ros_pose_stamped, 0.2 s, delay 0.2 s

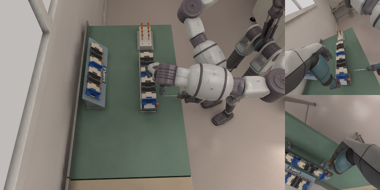R 648 157 83, 91 -41 -7, -7 3 -100, 0, tips 22 43 153, 25 69 155, 9 56 78. L 801 126 268, 0 0 -100, 3 100 0, 94, tips 21 0 153, 30 -115 155, 6 -115 155. Base. Camera 1166 728 1282, -23 -47 -85, -91 42 1
right_pose: {position: {x: 0.6477, y: 0.1568, z: 0.0834}, orientation: {x: -0.397, y: 0.616, z: -0.573, w: 0.368}}
right_gripper: {position: 0.0000}
right_thumb: {thumb_x: 0.0223, thumb_y: 0.0430, thumb_z: 0.1528}
right_index: {index_x: 0.0249, index_y: 0.0691, index_z: 0.1553}
right_middle: {middle_x: 0.0088, middle_y: 0.0560, middle_z: 0.0781}
left_pose: {position: {x: 0.8007, y: 0.1263, z: 0.2683}, orientation: {x: 0.014, y: 1.000, z: 0.001, w: 0.000}}
left_gripper: {position: 0.0943}
left_thumb: {thumb_x: 0.0214, thumb_y: -0.0001, thumb_z: 0.1531}
left_index: {index_x: 0.0295, index_y: -0.1148, index_z: 0.1547}
left_middle: {middle_x: 0.0055, middle_y: -0.1149, middle_z: 0.1546}
base: {forward: 0.0000, left: 0.0000, turn_left: 0.000}

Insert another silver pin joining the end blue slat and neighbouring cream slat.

right_pose: {position: {x: 0.6517, y: 0.1629, z: 0.0743}, orientation: {x: -0.399, y: 0.600, z: -0.578, w: 0.383}}
right_thumb: {thumb_x: 0.0260, thumb_y: 0.0581, thumb_z: 0.1479}
right_index: {index_x: 0.0275, index_y: 0.0528, index_z: 0.1494}
right_middle: {middle_x: 0.0089, middle_y: 0.0560, middle_z: 0.0780}
left_pose: {position: {x: 0.8006, y: 0.1260, z: 0.2683}, orientation: {x: 0.013, y: 1.000, z: 0.000, w: 0.000}}
left_gripper: {position: 0.0946}
left_thumb: {thumb_x: 0.0215, thumb_y: -0.0001, thumb_z: 0.1530}
left_middle: {middle_x: 0.0056, middle_y: -0.1155, middle_z: 0.1546}
base: {forward: 0.0001, left: 0.0002, turn_left: 0.000}
